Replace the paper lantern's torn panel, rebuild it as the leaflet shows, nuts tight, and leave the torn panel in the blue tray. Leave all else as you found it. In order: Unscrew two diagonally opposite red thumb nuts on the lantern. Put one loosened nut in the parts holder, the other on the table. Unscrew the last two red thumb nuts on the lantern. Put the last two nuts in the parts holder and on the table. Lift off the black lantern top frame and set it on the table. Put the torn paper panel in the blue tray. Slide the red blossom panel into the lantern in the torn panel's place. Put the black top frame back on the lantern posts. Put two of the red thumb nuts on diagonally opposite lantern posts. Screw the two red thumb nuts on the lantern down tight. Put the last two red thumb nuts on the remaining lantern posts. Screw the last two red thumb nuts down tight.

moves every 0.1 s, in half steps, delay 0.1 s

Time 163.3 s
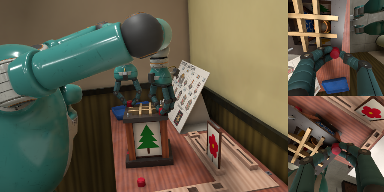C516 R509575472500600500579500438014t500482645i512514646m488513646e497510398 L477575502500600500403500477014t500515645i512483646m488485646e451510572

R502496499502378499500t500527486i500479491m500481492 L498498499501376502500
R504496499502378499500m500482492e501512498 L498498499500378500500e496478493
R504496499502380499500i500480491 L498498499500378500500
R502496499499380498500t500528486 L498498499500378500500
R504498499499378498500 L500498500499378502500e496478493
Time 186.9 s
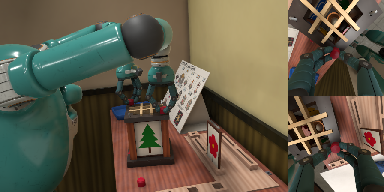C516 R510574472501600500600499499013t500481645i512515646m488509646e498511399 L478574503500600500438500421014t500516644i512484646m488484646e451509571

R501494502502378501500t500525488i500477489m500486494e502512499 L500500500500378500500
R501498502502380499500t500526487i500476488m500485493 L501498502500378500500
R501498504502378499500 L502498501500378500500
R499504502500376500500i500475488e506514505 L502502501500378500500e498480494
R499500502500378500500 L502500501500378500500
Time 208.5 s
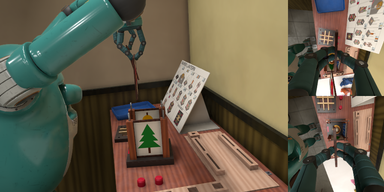C516 R484530486507600500600493501001t500490645i512508646m488507646e489489413 L477529552521598506596478515001t500509645i512491646m488492647e407490591

R470554511 L499548615503492489500
R489570505 L499572615503492489500
R498560501 L499588615503492489500
R500540500 L497594616502492487500
R500518500 L494596614502492487500
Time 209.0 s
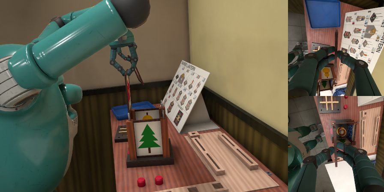C516 R480544488507600500600493500001t500490645i512508646m488507646e492494415 L477548583531595510592468522001t500509645i512491646m488492647e389503599

L495598616502492487500
R500500500 L496598614503492489500
L496598607501492489500
L498598590501494489500
R500500500 L499596567502496491500
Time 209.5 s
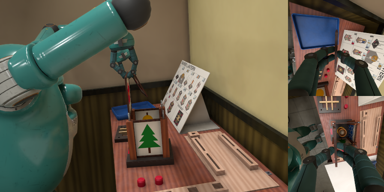C516 R480545488507600500600493500001t500490645i512508646m488507646e492495415 L476574612539591513587459528001t500509645i512491646m488492647e381508600

L501586537
L501572516
L501548504
L502524499
L500510500
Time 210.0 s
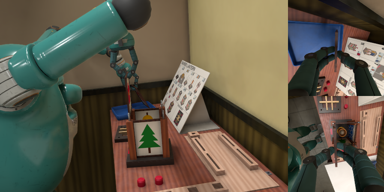C516 R480545488507600500600493500001t500490645i512508646m488507646e492495415 L477590618541590514586457528001t500509645i512491646m488492647e384511601

hold
L500500500
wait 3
R501502502
R500504506498500499500
R500506508496500499500 Li500512494
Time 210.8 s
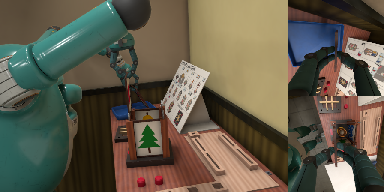C516 R480545488507600499600493500001t500490645i512508646m488507646e492495416 L477591618541590514586457528001t500509645i512491646m488492647e384511601

R500506508496500499500
R500508506
R499508502498500501500
R500506500
R501504502500500500500
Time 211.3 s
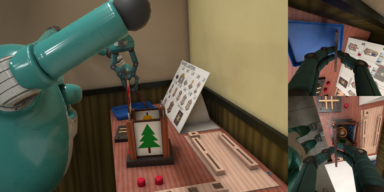C516 R480547490507600497600493501001t500490645i512508646m488507646e492495419 L477591618541590514586457528001t500509645i512491646m488492647e384511601

R500506500502500499500
R499508498
R501506498502500499500
hold
hold
